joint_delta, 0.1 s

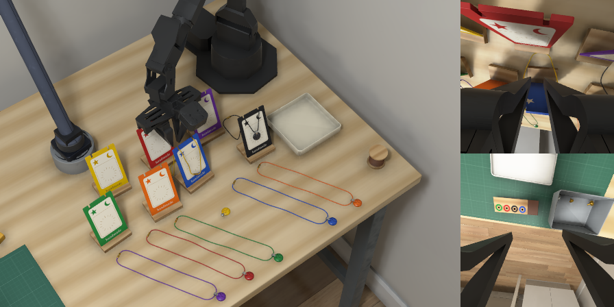R joints 1 -4 99 -1 86 -3, 396 -470 200, -2 -2 -100, -6 100 -2, 66. L joints 74 -3 119 -12 57 77, 190 151 100, 20 -8 -98, 4 100 -7, 17. Camera 1006 -452 1454, -42 40 -81, 70 71 -2

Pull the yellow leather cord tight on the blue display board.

L501478524467515518500
